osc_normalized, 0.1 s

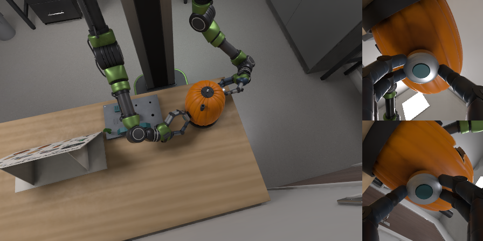R 516 52 102, -41 91 0, -64 -28 71, 41, tips 0 -28 144, 12 29 146, -12 29 146. L 419 278 104, 41 -91 0, 79 35 50, 41, tips 0 29 145, 12 -30 146, -12 -29 146. Base. Camera 840 -45 959, -35 9 -93, 23 97 1

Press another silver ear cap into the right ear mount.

[-0.009, 0.012, -0.004, 0.000, 0.000, 0.000, 0.59, 0.000, 0.000, 0.000, 0.000, 0.000, 0.000, 0.000, 0.000, 0.000, 0.003, -0.010, 0.000, 0.000, 0.000, 0.000, 0.59, 0.000, 0.000, 0.000, 0.000, 0.000, 0.000, 0.000, 0.000, 0.000, 0.000, 0.000, 0.000]
